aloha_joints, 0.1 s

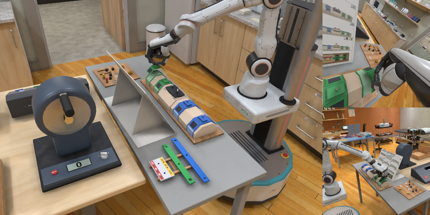R joints 26 -3 120 -34 29 33, 556 -262 111, 9 -4 -100, 71 -70 9, 0, tips 24 54 154, 26 75 157, 10 64 89, -14 60 80, -31 59 73. Torso joints 321. Base. Camera 1107 1013 825, -34 -73 -59, -91 41 2
[0.448, -0.059, 2.093, -0.596, 0.499, 0.574, 0.00, 0.024, 0.054, 0.154, 0.026, 0.075, 0.157, 0.010, 0.064, 0.089, -0.014, 0.060, 0.080, -0.031, 0.059, 0.073, 0.321, 0.000, 0.000, 0.000]

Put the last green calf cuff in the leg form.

[0.404, -0.057, 2.120, -0.724, 0.508, 0.754, 0.00, 0.025, 0.060, 0.152, 0.028, 0.069, 0.153, 0.010, 0.064, 0.089, -0.015, 0.060, 0.079, -0.030, 0.059, 0.073, 0.321, 0.000, 0.000, 0.000]
